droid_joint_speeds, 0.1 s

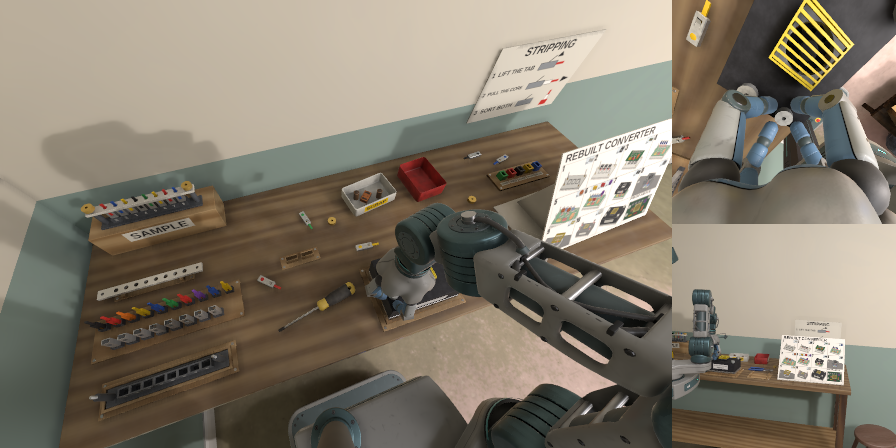R joints -26 -76 2 125 0 53 -158, 152 361 105, 0 0 -100, -18 -98 0, 32, tips 0 -25 158, 26 0 157, 0 26 157, -26 0 157. Torso joints 579. Base. Head 70 58. Camera -36 228 697, 18 50 -85, 94 -34 0

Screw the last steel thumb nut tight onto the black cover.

[0.00, 0.00, 0.00, 0.00, 0.00, 0.00, 0.00, 0.85, 0.000, 0.022, 0.001, -0.015, 0.000, 0.000, 0.000, -0.020, 0.000, 0.018, 0.000, 0.001, 0.000, 0.000, 0.000, 0.00, 0.00, 0.00]
